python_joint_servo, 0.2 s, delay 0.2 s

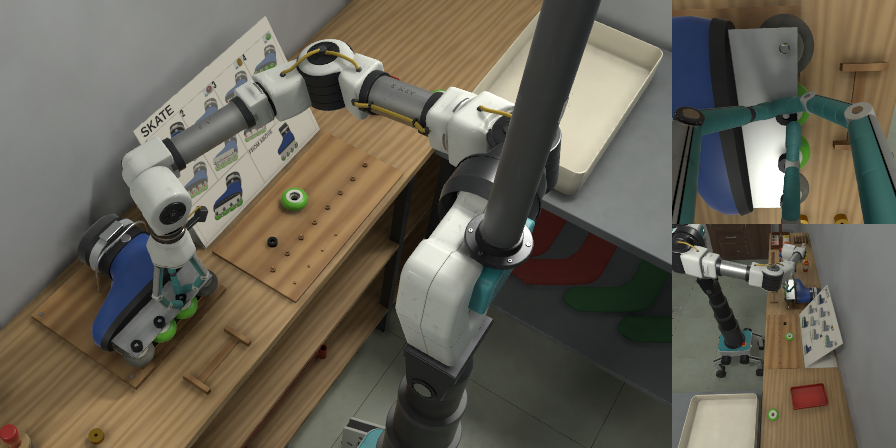R joints 79 12 -96 79 -100 80 101, 500 88 95, 0 1 -100, -84 54 0, 14, tips 0 -12 199, 6 -11 194, -5 14 199. Torso joints 444. Base. Camera -178 689 1487, 30 -52 -80, -84 -55 4
arm.servo_j([1.377, 0.207, -1.671, 1.371, -1.741, 1.389, 1.755])
arm.gripper.move(0.014)
arm.move_thumb(0.000, -0.012, 0.199)
arm.move_index(0.006, -0.011, 0.194)
arm.move_middle(-0.005, 0.014, 0.199)
torso.move(0.444)
base.move(0.000, 0.000, 0.000)

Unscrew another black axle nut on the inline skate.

arm.servo_j([1.377, 0.208, -1.671, 1.373, -1.739, 1.392, 1.759])
arm.move_thumb(0.000, -0.013, 0.198)
arm.move_index(0.007, -0.010, 0.194)
arm.move_middle(-0.006, 0.015, 0.199)
